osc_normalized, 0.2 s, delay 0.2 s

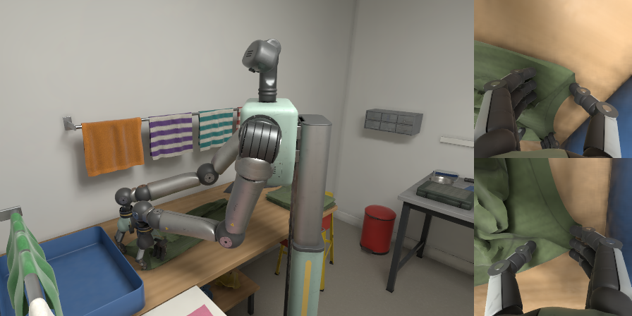R 631 -33 800, -2 -1 -100, 78 62 -2, 54, tips 0 -37 145, 23 35 146, 0 35 146, -23 35 147. L 501 67 801, -3 -7 -100, 43 90 -8, 54, tips 0 36 145, 23 -35 147, 0 -35 147, -23 -35 147. Base. Camera 63 1017 1550, 9 -95 -30, -100 -10 1

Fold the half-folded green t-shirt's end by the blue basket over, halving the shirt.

[-0.006, -0.008, 0.000, 0.000, 0.000, 0.000, 0.17, 0.000, 0.012, -0.004, 0.000, -0.013, -0.002, 0.000, -0.009, 0.000, 0.000, -0.006, 0.000, -0.002, -0.009, -0.003, 0.000, 0.000, 0.000, 0.18, 0.000, -0.016, -0.002, 0.000, 0.007, 0.000, 0.000, 0.009, 0.000, 0.000, 0.007, 0.000, 0.000, 0.000, 0.000]
